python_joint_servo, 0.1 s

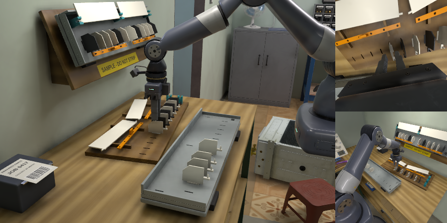R joints -14 61 57 0 62 8, 630 145 82, 0 0 -100, 11 -99 0, 23. Torso joints 530. Base. Camera 265 1096 467, 30 -89 -34, -94 -33 2
arm.servo_j([-0.248, 1.062, 0.992, 0.002, 1.088, 0.134])
arm.gripper.move(0.023)
torso.move(0.530)
base.move(0.000, 0.000, 0.000)

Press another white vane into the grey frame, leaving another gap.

arm.servo_j([-0.248, 1.107, 1.000, 0.002, 1.037, 0.134])
